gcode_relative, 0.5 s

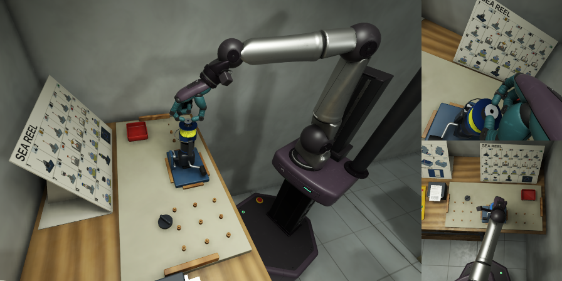R 494 -230 1084, 6 10 -99, 85 -53 0, 9, tips 18 29 106, 18 63 108, 6 44 66, -10 41 58, -22 41 53. Base. Camera 809 232 1484, -52 -57 -64, -79 61 9

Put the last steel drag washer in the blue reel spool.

G91 G1 X-0.2 Y0.3 Z-5.5 A0.0 B0.0 C0.0 S5.8
